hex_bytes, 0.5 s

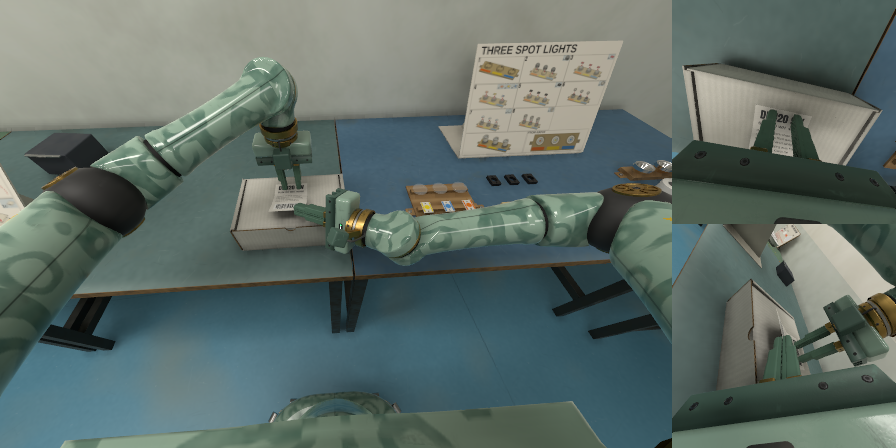R -72 361 311, -87 19 46, 2 -91 41, 0. L -105 375 405, 0 100 1, 100 -1 7, 22. Base. Camera 468, 0 80 60, 100 0 0

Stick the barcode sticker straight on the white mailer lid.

80F80B6E1800800800DF6800800800800800800CD3800800800
